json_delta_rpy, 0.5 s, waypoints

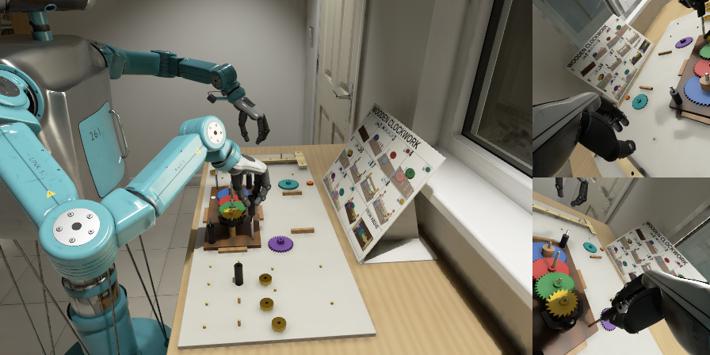R 488 -136 137, 3 3 -100, 86 50 5, 7, tips 14 35 124, 24 59 126, 6 56 125. L 504 272 134, 0 0 -100, -91 42 0, 26, tips 15 -26 124, 24 -67 126, 6 -68 125. Base. Camera 480 -863 564, 5 89 -45, 100 -6 -1

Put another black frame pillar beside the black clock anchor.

{"right": {"position": {"x": 0.9, "y": -0.5, "z": -9.2}, "rotation": {"roll": 0.2, "pitch": -0.3, "yaw": 0.0}, "grip": 0.00, "thumb": {"thumb_x": 3.0, "thumb_y": 13.4, "thumb_z": -4.1}, "index": {"index_x": -2.7, "index_y": -12.3, "index_z": -4.6}, "middle": {"middle_x": 0.0, "middle_y": -2.3, "middle_z": -1.1}}, "left": {"position": {"x": 0.0, "y": -0.1, "z": 0.1}, "grip": 0.28, "thumb": {"thumb_x": 0.2, "thumb_y": 0.7, "thumb_z": 0.0}, "index": {"index_x": -0.1, "index_y": -0.8, "index_z": -0.4}, "middle": {"middle_x": 0.0, "middle_y": -0.6, "middle_z": 0.0}}, "base": {"forward": 0.0, "left": 0.1, "turn_left": 0.0}}
